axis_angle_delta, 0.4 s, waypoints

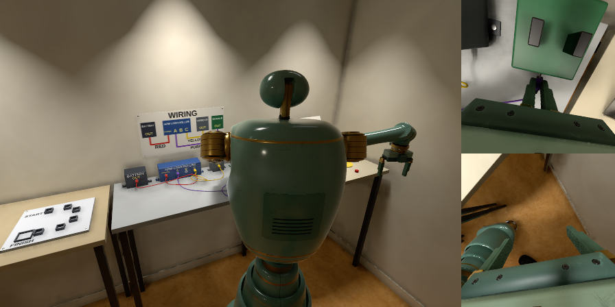R 314 -597 122, 0 0 -100, 0 -100 0, 110. L 603 115 45, -1 0 -100, 41 -91 0, 11. Base. Camera -709 174 646, 93 1 -38, 1 -100 0

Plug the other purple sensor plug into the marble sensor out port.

right position: 0.0 0.0 0.0
left position: 0.7 0.8 0.1; rotation: 0.07 -1.00 0.00 0.7; gripper: 0.0
base: 0.0 0.0 0.0
